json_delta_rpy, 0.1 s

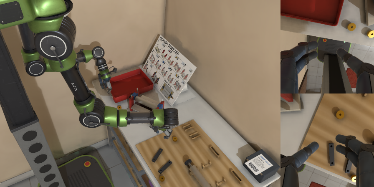R 465 -337 122, 26 8 -96, 44 -90 5, 34, tips 0 -26 145, 12 25 146, -12 25 146. L 379 120 132, 0 1 -100, 1 -100 -1, 37, tips 0 28 146, 12 -26 147, -12 -27 147. Base. Camera -94 -996 1223, 39 61 -69, 84 -55 0

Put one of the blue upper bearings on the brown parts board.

{"right": {"position": {"x": 10.6, "y": 19.4, "z": 8.1}, "rotation": {"roll": 0.3, "pitch": -2.3, "yaw": 2.0}, "grip": 0.28}, "left": {"position": {"x": 0.2, "y": 0.3, "z": -0.1}}}
